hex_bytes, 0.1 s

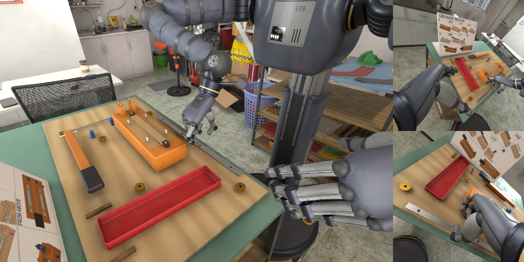R 9 367 524, 13 99 6, -78 13 -61, 23, tips 16 21 106, 17 73 107, 7 44 74, -10 40 66, -22 39 60. L 148 186 213, -19 57 80, 92 -18 34, 96, tips 15 12 123, 21 -106 124, 4 -106 125, -13 -107 122, -28 -104 102. Base. Camera 441, -2 54 84, 100 3 0

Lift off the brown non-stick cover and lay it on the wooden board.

7288787757CD8087FEC35800800800800800800800800800800800800800800800800800800800800800000800800800800800800800800800800800800800800800800800800
